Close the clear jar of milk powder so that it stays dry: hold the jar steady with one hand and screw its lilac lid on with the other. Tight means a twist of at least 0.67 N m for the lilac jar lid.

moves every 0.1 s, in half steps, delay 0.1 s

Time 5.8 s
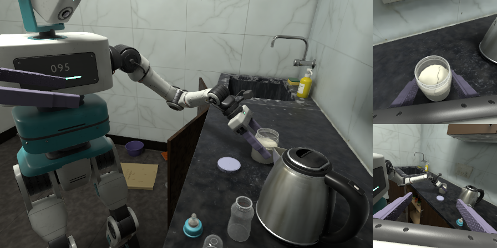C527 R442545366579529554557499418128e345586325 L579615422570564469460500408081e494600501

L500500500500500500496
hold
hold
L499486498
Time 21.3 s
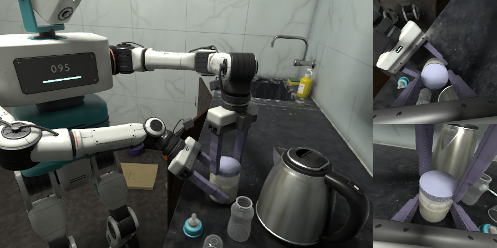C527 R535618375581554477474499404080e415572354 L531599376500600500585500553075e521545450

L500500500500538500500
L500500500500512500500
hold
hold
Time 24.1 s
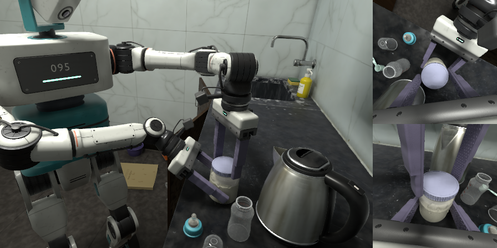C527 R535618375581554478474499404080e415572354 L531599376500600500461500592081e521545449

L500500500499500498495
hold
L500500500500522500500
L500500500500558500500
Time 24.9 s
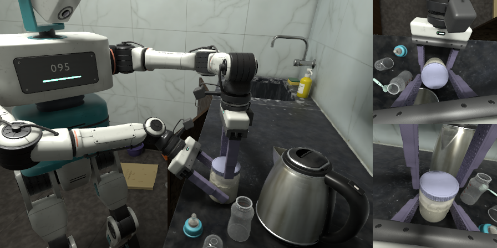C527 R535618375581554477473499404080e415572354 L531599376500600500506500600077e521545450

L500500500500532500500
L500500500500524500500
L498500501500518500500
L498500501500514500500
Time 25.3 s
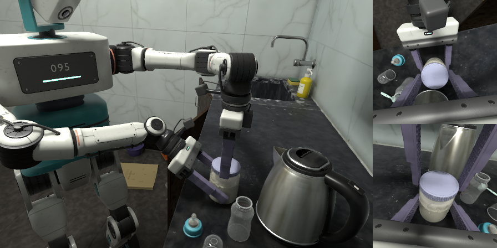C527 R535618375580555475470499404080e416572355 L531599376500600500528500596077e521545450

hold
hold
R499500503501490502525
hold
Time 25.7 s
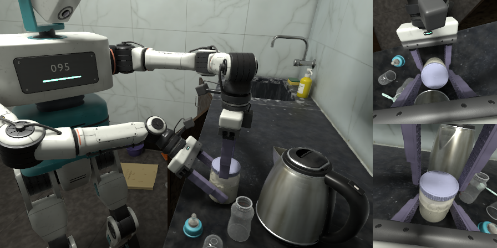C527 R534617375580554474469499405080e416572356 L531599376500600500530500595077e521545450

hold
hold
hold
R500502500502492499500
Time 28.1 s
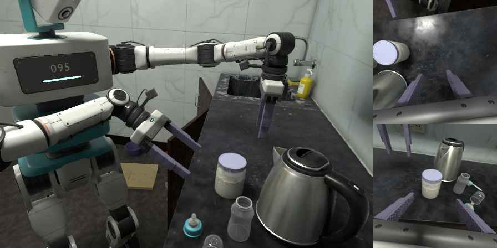C527 R510600384581555478474500403121e407566341 L564591413500600500519500598062e523543473

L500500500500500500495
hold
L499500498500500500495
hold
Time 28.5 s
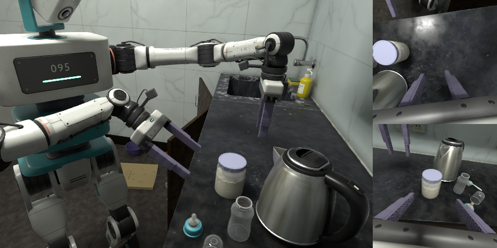C527 R510601384581555478474499403121e407566341 L564591413500600500519500598052e523543473

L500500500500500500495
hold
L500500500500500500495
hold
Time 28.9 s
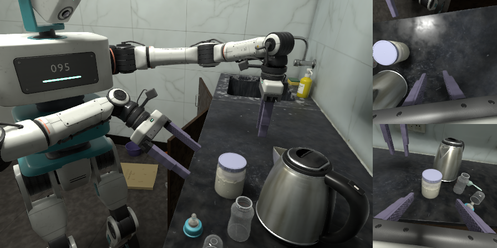C527 R510601384581555478474499403121e407566341 L564591413500600500519500598042e523543473

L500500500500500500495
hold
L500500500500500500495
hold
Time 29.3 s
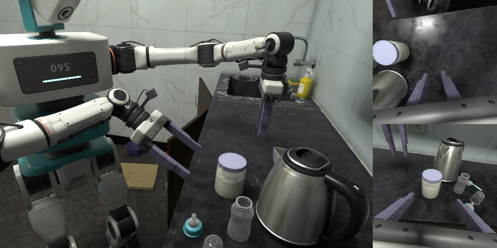C527 R510601384581555478474499403121e407566341 L564591413500600500519500598032e523543473

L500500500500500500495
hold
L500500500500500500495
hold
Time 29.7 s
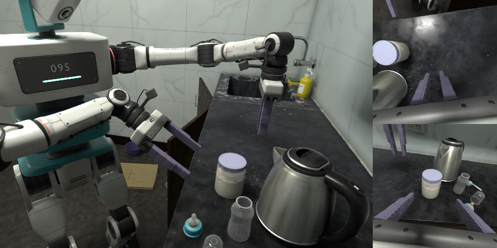C527 R510601384581555478474499403121e407566341 L564591413500600500519500598022e523543473

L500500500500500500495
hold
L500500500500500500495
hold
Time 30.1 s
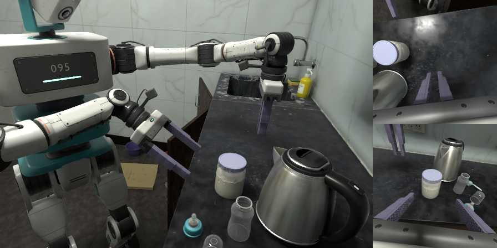C527 R510600384581555478474499403121e407566341 L564591413500600500519500598012e523543473

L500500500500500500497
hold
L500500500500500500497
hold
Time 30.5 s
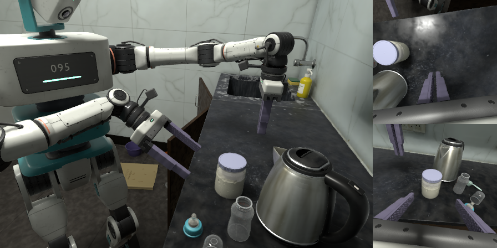C527 R510601384581555478474499403121e407566341 L564591413500600500519500598001e523543473

R497500499 L497500499500496500540
R483498497 L488500496500484500540
R464494491 L477500494501466502540
R441492482 L464502491501448504540
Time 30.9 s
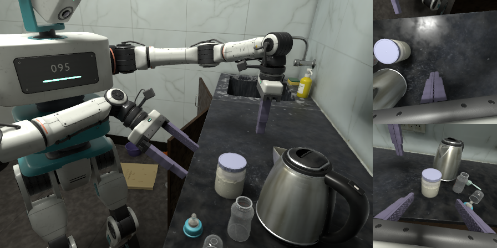C527 R507600383581555478474500403121e406567340 L562591412500600500510500600001e523543474

R425490479 L455502487499434506540
R416488478 L449502486497424509540
R419490478e448492460 L445502484495420513540
R438494484 L444502483490420517540
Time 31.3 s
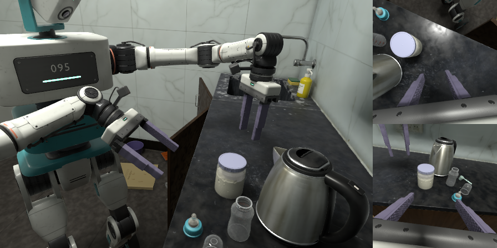C527 R491598379581554478474500403121e397567332 L552592409495600497459501591071e523544476

R460496488 L445502480485420520540
R482498495 L446502479480420521528
L447500476475422517500
R500500500 L450500476473422514500
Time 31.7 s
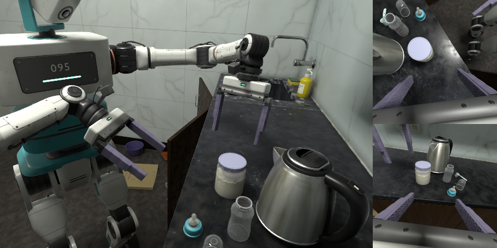C527 R483597377581554478474500403121e390566327 L540592405489597480414501552128e522547484

L455500477471424510500
L461502476470428506500
L467506477471432503500
L474512477470436499500
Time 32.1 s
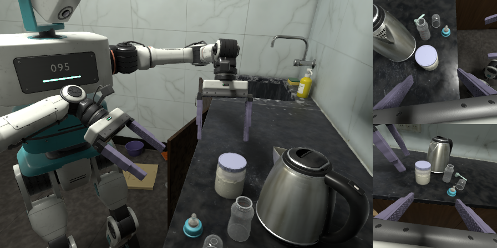C527 R483597377581555478474500403121e390566327 L530592400502590456400501497128e517548500

L480514478471442496500
L486514480473448492500
L494516480473452489500
L497516482475458488500
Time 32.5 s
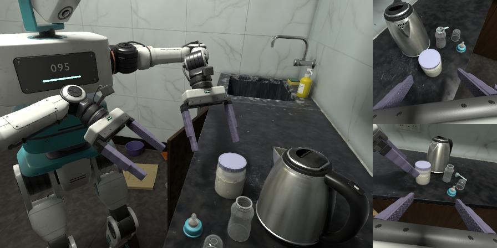C527 R483597377581555478474499403121e390566327 L526596395529578444410501456128e513549508

L503514486478464489500
L505510489483472490500
L503506493489480491500
L503502498494490495500
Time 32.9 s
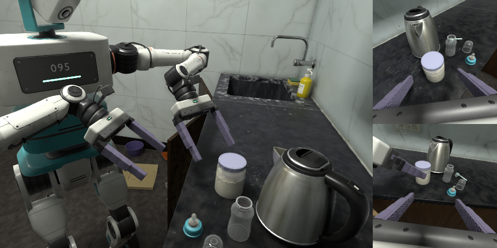C527 R483597377581555478474499403121e390566327 L526598392549566443424500435128e515552503

hold
hold
hold
L508512490e505498489
L518526478e510502479
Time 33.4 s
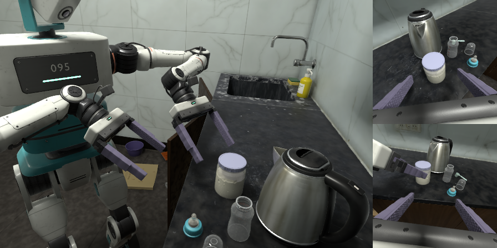C527 R483597377581555478474499403121e390566327 L527599392551564443425500433128e516553502

L534542462
L545554452500500500495
L543554453
L536546461
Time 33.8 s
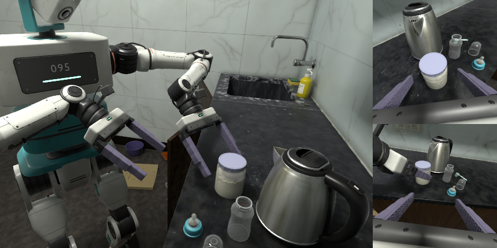C527 R483597377581555478474499403121e390566327 L534607384551564443426500433128e518556495

L525530473
L514518485500500500495
L505506494
L501502497500500500495
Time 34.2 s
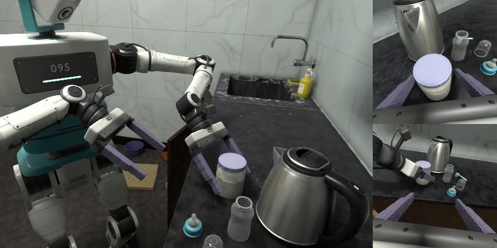C527 R483597377581555478474499403121e390566327 L539615378551564443426500433118e520559489

L500500500
L500500500500500500495
hold
L500498500500500500495
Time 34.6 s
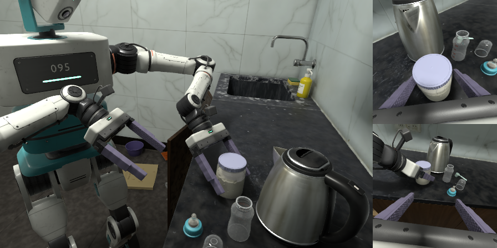C527 R483597377581555478474499403121e390566327 L539615378551564443426500433108e520559489

hold
L500500500500500500495
hold
L500500500500500500495
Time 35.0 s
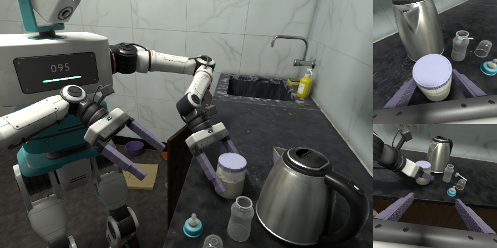C527 R483597377581555478474499403121e390566327 L539615378551564443426500433098e520559489

hold
L500500500500500500495
hold
L500500500500500500495
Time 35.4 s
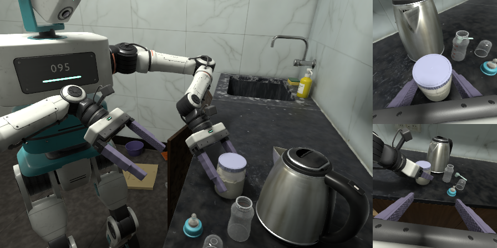C527 R483597377581555478474499403121e390566327 L539615378551565443426500433088e520559489

hold
L500500500500500500495
hold
L500500500500500500495
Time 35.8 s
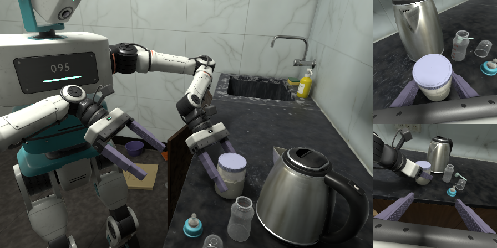C527 R483597377581555478474499403121e390566327 L539615378551564443426500433080e520559489

hold
L500500500500500500495
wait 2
L502484503500498500500
L508470509500494500500
L527460528500492500500
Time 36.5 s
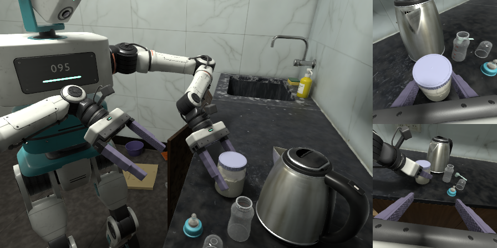C527 R483597377581555478474499403121e390566327 L540613378552564444426500432078e520559489

L546464553500492500500
L561476570499492498500
L568488577499492498500
L572496579500490500500
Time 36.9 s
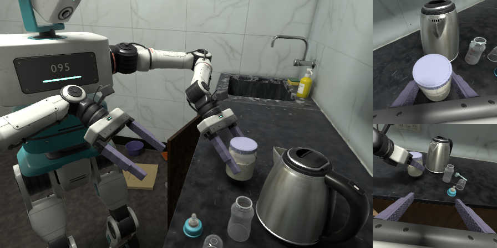C527 R483597377581555478474499403121e390566327 L551607390555564447431500428078e517555499

L572498579500490500500
L570500580500490500500
L569500579500490500500
L562506572502490499500
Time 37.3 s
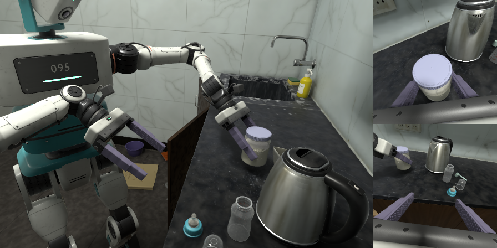C527 R483597377581555478474500403121e390566327 L566607408559564451436500423078e510550512

L552512561502490499500
L539518546500490500500
L527522532500492500500
L514522517500492500500
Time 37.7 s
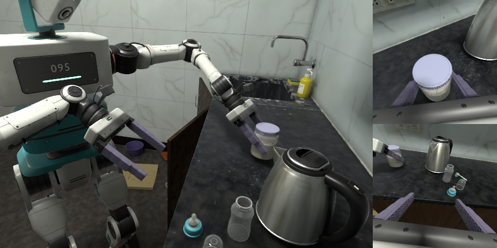C527 R483597377581555478474499403121e390566327 L577610420562565455442500419078e506547517

L507520507
L501516502
L498512501
L500506500
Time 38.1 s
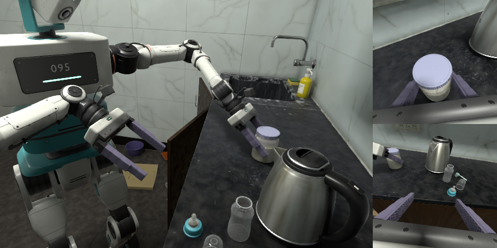C527 R483597377581555478474499403121e390566327 L578614422563565457444500417078e507548516

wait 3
L498500501500500500526
hold
hold
L500500500
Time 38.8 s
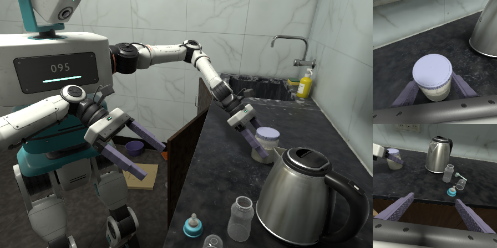C527 R483597377581555478474499403121e390566327 L578615422563564457444500417078e507548516

hold
hold
L497496502500500500516
L488488508
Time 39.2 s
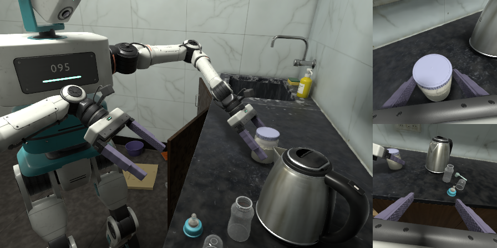C527 R483597377581555478474499403121e390566327 L578615422563564457444500417104e507548516

L477476516
L464466522e474486533
L456454531e461484542
L449448535e453482545
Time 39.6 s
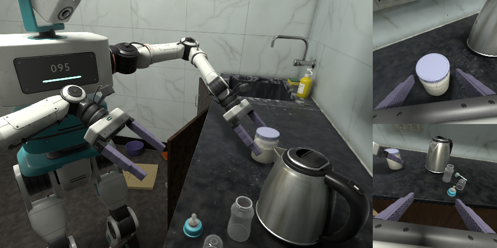C527 R483597377581555478474499403121e390566327 L574610425563564457444500417120e503546521

L449448535
L451452531
L461462524
L474474518
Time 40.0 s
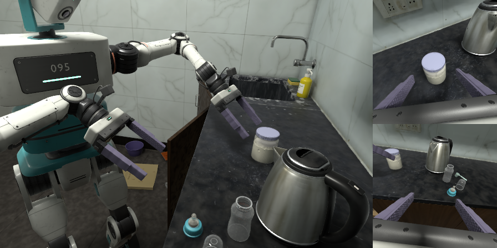C527 R483597377581555478474499403121e390566327 L562598432563564457444500417120e492541530

L485486510
L495494503
L500498500
hold
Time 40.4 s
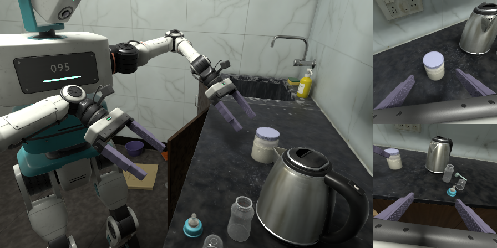C527 R483597377581555478474499403121e390566327 L558595435563564457444500417120e488540533

hold
hold
hold
hold
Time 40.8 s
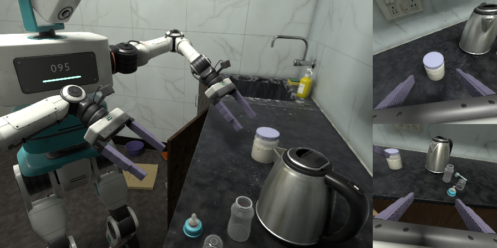C527 R483597377581555478474499403121e390566327 L558595435563564457444500417120e488540533

hold
hold
hold
hold
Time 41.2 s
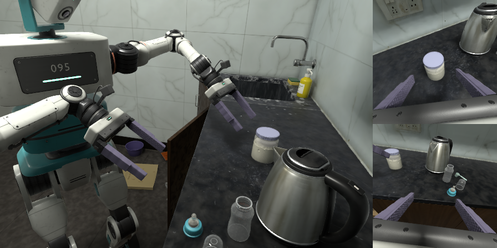C527 R483597377581555478474499403121e390566327 L558595435563564457444500417120e488540533

done
